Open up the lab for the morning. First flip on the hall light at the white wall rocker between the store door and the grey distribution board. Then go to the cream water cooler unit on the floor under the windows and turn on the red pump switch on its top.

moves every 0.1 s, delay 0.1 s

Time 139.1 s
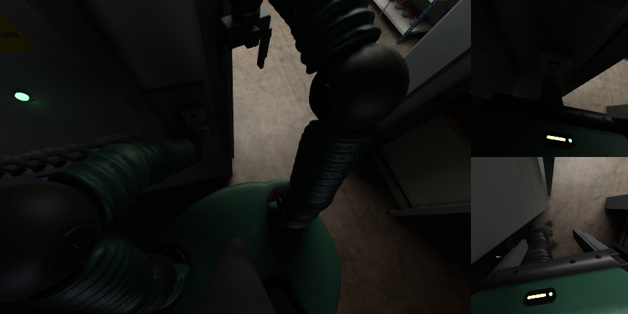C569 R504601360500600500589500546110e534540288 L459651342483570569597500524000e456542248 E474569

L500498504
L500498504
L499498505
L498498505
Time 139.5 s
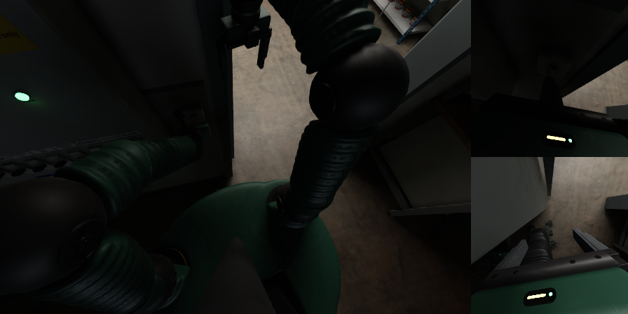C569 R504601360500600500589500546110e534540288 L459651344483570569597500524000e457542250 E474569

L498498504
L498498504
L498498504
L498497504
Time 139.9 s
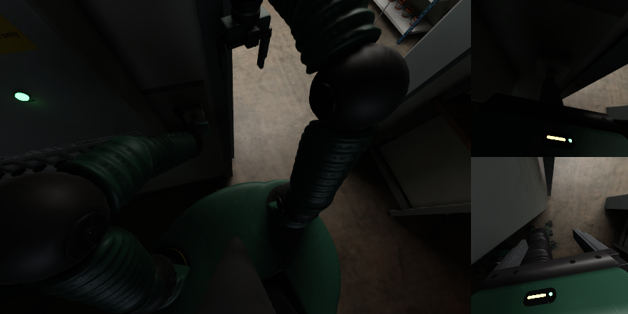C569 R504602360500600500589500546110e534540288 L458651347483570569597500524000e457543251 E474569

L498497504
L498498504
L498499505
L499499505
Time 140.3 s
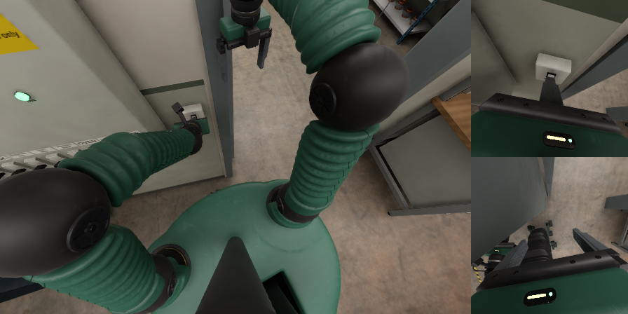C569 R504601360500600500589500546110e534540288 L457650349483570569597500524000e456543252 E474569

L498498507
L498498510
L497498512
L497498514
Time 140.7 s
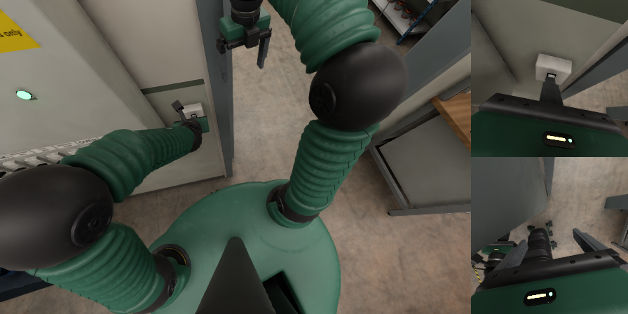C568 R504601361500600500589500546110e534540290 L457650351483571568597500524000e456544255 E474569

L496498517501500500500
L495497519
L499500505501500500500
hold
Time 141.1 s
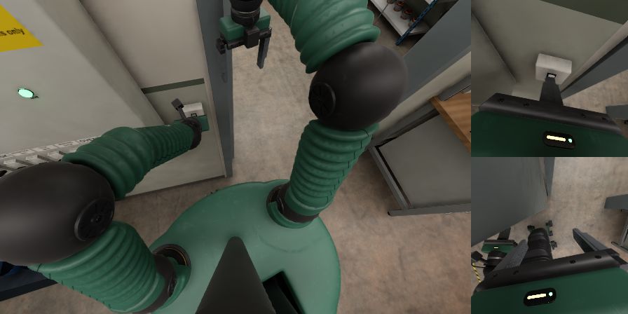C568 R504601361500600500589500546110e534540291 L457650352484571568597500523000e456544256 E474569

hold
hold
hold
hold
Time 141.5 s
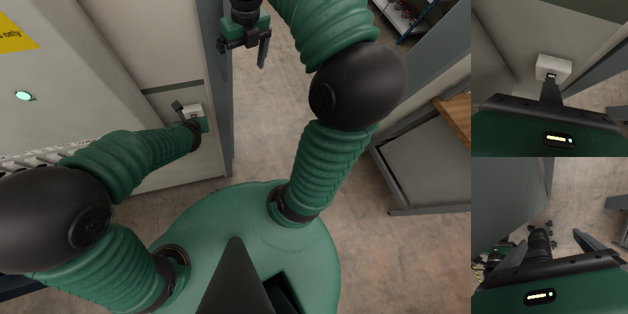C568 R504601361500600500589500546110e534540290 L457650351484571568597500523000e456543254 E474569

R496500494 L499500487497498499500
R493500484 L499500469493497498500
R491499473 L496499459490497497500
R490497465 L493498459488496496500
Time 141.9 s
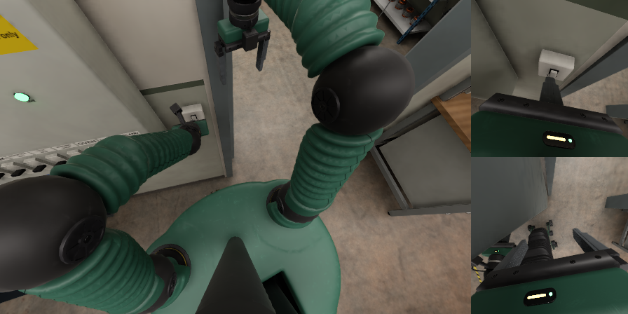C569 R503602355500600500589500546110e535539281 L457651341483576563597500526000e456540244 E474569

R488497462 L490498459486496495500
R486498464 L487499459485496494500
R486499466 L483500457484496494500
R486499464 L479500453484495494500
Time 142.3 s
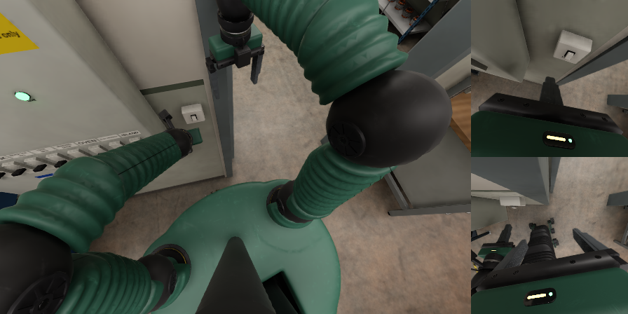C569 R498602342500600501589500546110e537537272 L452650326486587547595498532000e453538235 E474569

R487498464 L477498450484495494500
R490498469 L475497449484496494500
R493498479 L473496449485496494500
R497499490 L472496451486496495500
